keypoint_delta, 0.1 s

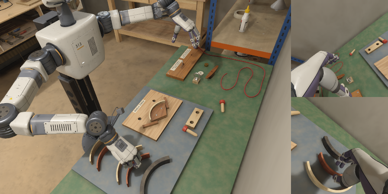R -133 752 405, 0 100 0, 82 0 -57, 26, tips 15 26 124, 24 68 125, 6 67 125, -10 40 66, -21 39 60. L 136 533 891, 0 100 0, -84 0 54, 96, tips 15 12 123, 21 -106 124, 4 -106 125, -13 -107 122, -28 -104 102. Base. Camera 831, -7 70 71, 99 10 0

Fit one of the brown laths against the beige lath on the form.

R500511500504500497496500503t500505500i500496500m500496500r500500501l500500500 L500500500 B500500500
